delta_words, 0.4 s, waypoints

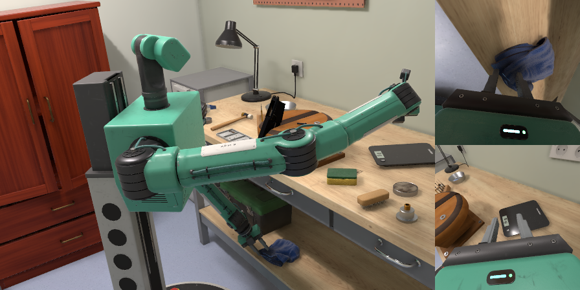R 511 502 1354, 21 50 84, 97 0 -24, 40. L 74 1253 1742, 52 85 -1, 85 -52 -2, 37. Camera 1536, -4 38 93, 99 11 0

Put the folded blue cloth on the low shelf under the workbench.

R right 0 L right 13 up 1 away 1 tipaway 0
